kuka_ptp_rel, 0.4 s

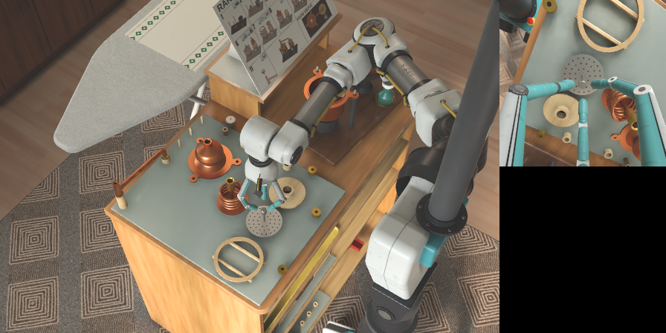R joints 79 40 -100 128 72 -82 91, 429 -79 112, 0 0 -100, 100 -1 0, 30, tips 0 -22 200, 19 11 199, -18 11 199. Torso joints 439. Base. Camera -146 678 1615, 37 -45 -81, -81 -58 -4

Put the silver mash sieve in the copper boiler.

PTP_REL {A1 -0.32, A2 -0.02, A3 -0.17, A4 -0.24, A5 -0.40, A6 0.20, A7 -0.12}
GRIP(30.4)
